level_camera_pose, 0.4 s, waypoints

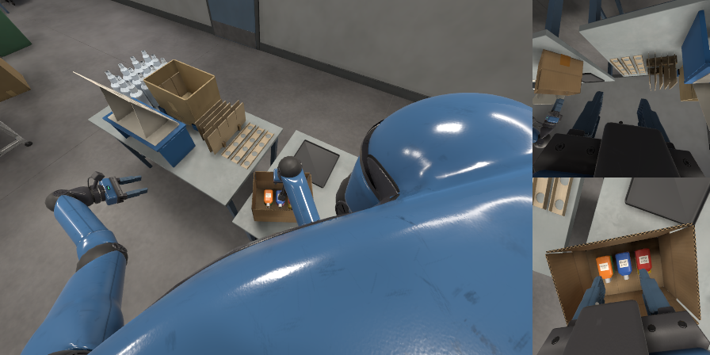R 77 704 359, 1 96 27, 100 0 -3, 56. L -533 680 329, 62 57 54, -58 -14 80, 56. Base. Head -30 62. Camera 947, 0 88 47, 100 0 0
R519676340501596527600500497056 L367670332562557554442486580056 B500500500 E500500

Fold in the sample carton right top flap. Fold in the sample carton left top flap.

R519676340501596527600500497016 L368671332561562548453480586094
